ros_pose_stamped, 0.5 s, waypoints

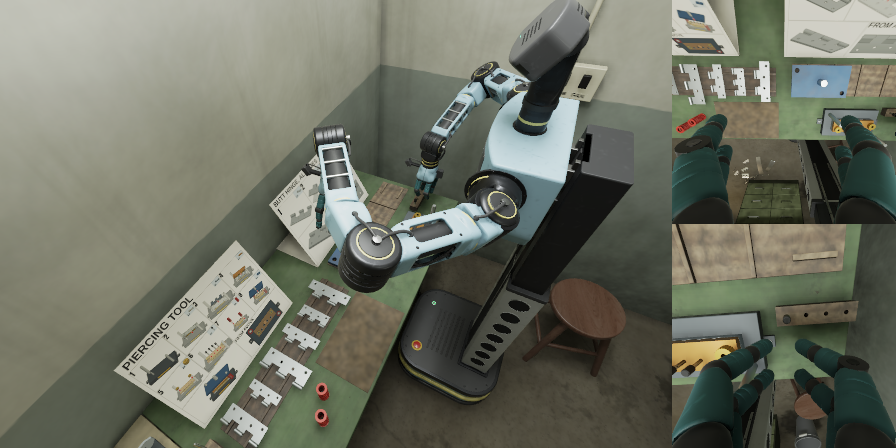R 297 -194 111, -1 1 -100, -7 -100 -1, 22, tips 19 -19 131, 19 19 131, -19 19 131, -19 -19 131. L 424 235 363, 0 0 -100, 0 -100 0, 112, tips 19 66 131, 19 -66 131, -19 -66 131, -19 66 131. Base. Camera 84 742 1002, 37 -54 -75, -87 -49 -8
right_pose: {position: {x: 0.2968, y: -0.1940, z: 0.1111}, orientation: {x: -0.999, y: 0.035, z: 0.004, w: 0.005}}
right_gripper: {position: 0.0218}
right_thumb: {thumb_x: 0.0185, thumb_y: -0.0190, thumb_z: 0.1310}
right_index: {index_x: 0.0186, index_y: 0.0189, index_z: 0.1311}
right_middle: {middle_x: -0.0186, middle_y: 0.0191, middle_z: 0.1309}
right_ring: {ring_x: -0.0186, ring_y: -0.0188, ring_z: 0.1311}
left_pose: {position: {x: 0.4236, y: 0.2350, z: 0.3629}, orientation: {x: -1.000, y: 0.000, z: 0.001, w: 0.000}}
left_gripper: {position: 0.1117}
left_thumb: {thumb_x: 0.0186, thumb_y: 0.0661, thumb_z: 0.1310}
left_index: {index_x: 0.0186, index_y: -0.0661, index_z: 0.1310}
left_middle: {middle_x: -0.0186, middle_y: -0.0661, middle_z: 0.1310}
left_ring: {ring_x: -0.0186, ring_y: 0.0661, ring_z: 0.1310}
base: {forward: 0.0000, left: 0.0000, turn_left: 0.000}

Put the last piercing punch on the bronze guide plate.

right_pose: {position: {x: 0.3112, y: -0.1981, z: 0.0511}, orientation: {x: -0.999, y: 0.050, z: 0.000, w: 0.000}}
right_gripper: {position: 0.0222}
right_thumb: {thumb_x: 0.0185, thumb_y: -0.0195, thumb_z: 0.1313}
right_index: {index_x: 0.0186, index_y: 0.0194, index_z: 0.1315}
right_middle: {middle_x: -0.0186, middle_y: 0.0189, middle_z: 0.1312}
right_ring: {ring_x: -0.0186, ring_y: -0.0185, ring_z: 0.1312}
left_pose: {position: {x: 0.4243, y: 0.2357, z: 0.3624}, orientation: {x: -1.000, y: 0.000, z: 0.001, w: 0.000}}
base: {forward: -0.0002, left: -0.0002, turn_left: 0.000}
